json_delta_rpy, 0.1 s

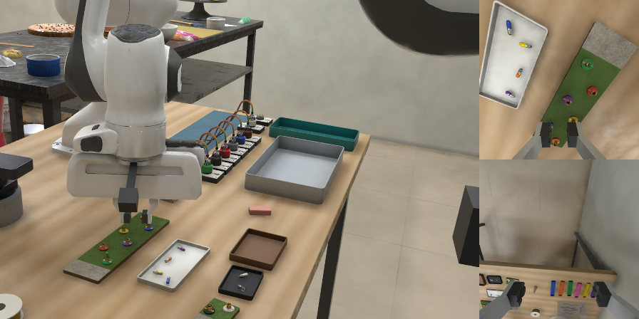R 694 -360 241, 0 0 -100, 0 -100 0, 80. L 261 9 49, 2 -5 -100, -95 -32 0, 18. Camera 575 -658 444, -21 90 -37, 97 25 7

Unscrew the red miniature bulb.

{"left": {"position": {"x": 1.5, "y": 10.3, "z": -1.7}, "rotation": {"roll": -0.1, "pitch": -0.1, "yaw": 0.9}}}
